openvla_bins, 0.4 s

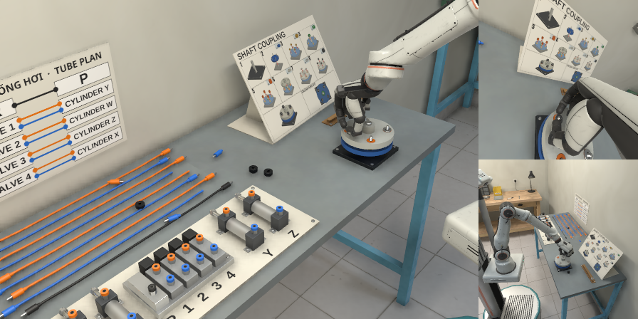R 316 -86 1543, 4 83 56, -28 -53 80, 7, tips 24 43 155, 26 81 157, 9 62 97, -14 58 86, -31 57 78. Base. Camera 880, -4 -83 -56

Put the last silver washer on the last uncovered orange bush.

129 99 119 127 122 125 41 128 122 128 127 139 127 128 127 132 128 128 131 128 128 129 128 128 128
